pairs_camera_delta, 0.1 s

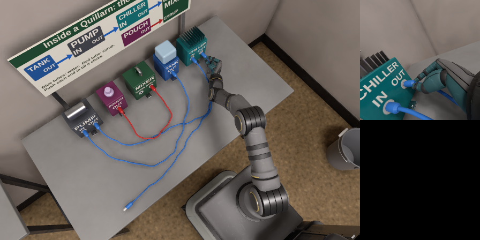R 132 -296 1278, -60 -64 48, 79 -57 23, 0, tips 12 30 105, 14 46 106, 6 37 58. Base. Camera 1139, 2 -35 -94

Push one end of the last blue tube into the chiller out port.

position x=-8 y=-6 z=+0 rotation rx=+1.2 ry=-1.1 rz=+0.1 grip=+1 thumb thumb_x=+2 thumb_y=+10 thumb_z=-2 index index_x=+1 index_y=-11 index_z=-4 middle middle_x=+0 middle_y=+0 middle_z=+0 | base forward=+0 left=+0 turn_left=+0.0
